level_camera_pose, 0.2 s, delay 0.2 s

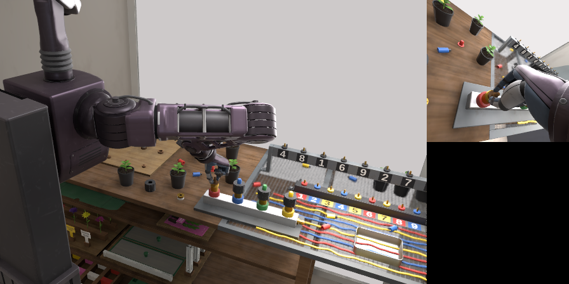R 36 668 1053, 0 100 0, 76 0 65, 4, tips 13 26 104, 13 50 105, 5 36 61, -8 34 54, -18 33 49. Base. Camera 773, 2 45 89, 100 -5 0
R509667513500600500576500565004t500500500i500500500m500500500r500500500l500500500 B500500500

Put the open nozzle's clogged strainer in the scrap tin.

R509666513500600500576500565000t500506499i501493498m500500495r499500496l501500497
